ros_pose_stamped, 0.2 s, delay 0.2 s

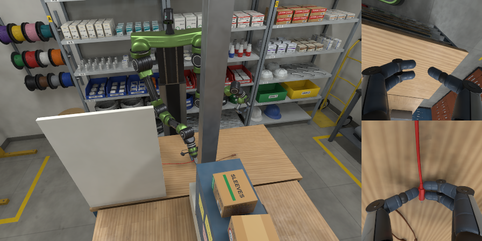R 605 76 0, -3 12 -99, -98 -19 1, 8, tips 0 -13 128, 12 11 130, -12 12 131. L 303 522 152, 22 4 -97, -17 98 0, 22, tips 0 20 130, 12 -19 131, -12 -19 130. Base. Camera 1507 -108 1113, -78 8 -63, 13 99 -3
right_pose: {position: {x: 0.6045, y: 0.0758, z: 0.0002}, orientation: {x: -0.770, y: 0.634, z: 0.051, w: 0.037}}
right_gripper: {position: 0.0077}
right_thumb: {thumb_x: 0.0000, thumb_y: -0.0135, thumb_z: 0.1283}
right_index: {index_x: 0.0115, index_y: 0.0108, index_z: 0.1300}
right_middle: {middle_x: -0.0115, middle_y: 0.0120, middle_z: 0.1310}
left_pose: {position: {x: 0.3031, y: 0.5216, z: 0.1516}, orientation: {x: -0.087, y: 0.990, z: 0.010, w: 0.113}}
left_gripper: {position: 0.0216}
left_thumb: {thumb_x: 0.0000, thumb_y: 0.0197, thumb_z: 0.1296}
left_index: {index_x: 0.0115, index_y: -0.0188, index_z: 0.1308}
left_middle: {middle_x: -0.0115, middle_y: -0.0191, middle_z: 0.1303}
base: {forward: 0.0000, left: 0.0000, turn_left: 0.000}

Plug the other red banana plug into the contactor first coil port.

right_pose: {position: {x: 0.6026, y: 0.0752, z: -0.0063}, orientation: {x: -0.771, y: 0.634, z: 0.054, w: 0.033}}
right_gripper: {position: 0.0000}
right_thumb: {thumb_x: 0.0000, thumb_y: -0.0033, thumb_z: 0.1219}
right_index: {index_x: 0.0115, index_y: 0.0042, index_z: 0.1261}
right_middle: {middle_x: -0.0115, middle_y: 0.0027, middle_z: 0.1257}
left_pose: {position: {x: 0.3038, y: 0.5216, z: 0.1515}, orientation: {x: -0.087, y: 0.990, z: 0.010, w: 0.112}}
left_thumb: {thumb_x: 0.0000, thumb_y: 0.0195, thumb_z: 0.1295}
left_index: {index_x: 0.0115, index_y: -0.0195, index_z: 0.1303}
left_middle: {middle_x: -0.0115, middle_y: -0.0198, middle_z: 0.1302}
